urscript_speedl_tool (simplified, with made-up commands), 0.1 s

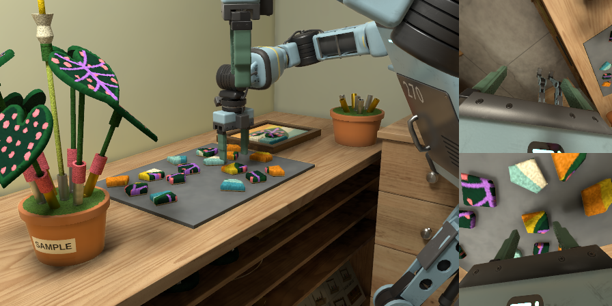R 6 405 1331, -1 100 -1, 74 1 67, 69. L 14 97 716, 0 100 1, -4 -1 100, 110. Base. Camera 470, 0 29 96, 100 2 0

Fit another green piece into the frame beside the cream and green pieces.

right: speedl(in_tool([-0.008, 0.005, 0.085, -0.04, -0.08, -0.08]), a=5)
right: rq_move(95)
left: speedl(in_tool([0.000, 0.000, 0.000, 0.00, 0.00, 0.00]), a=5)
left: rq_move(0)
set_base([0.000, 0.000, 0.00])
